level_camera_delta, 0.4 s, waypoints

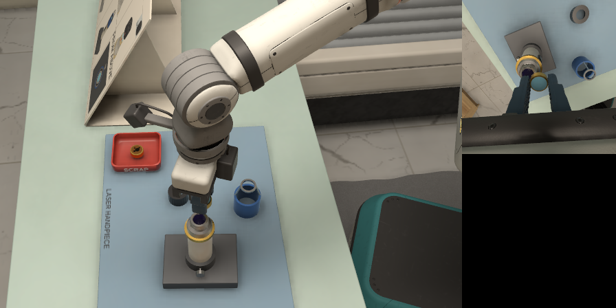R -22 694 454, 0 100 0, 25 -1 97, 23. Camera 880, 2 79 61, 100 -3 0

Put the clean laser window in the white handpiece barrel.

R495503485500500500477
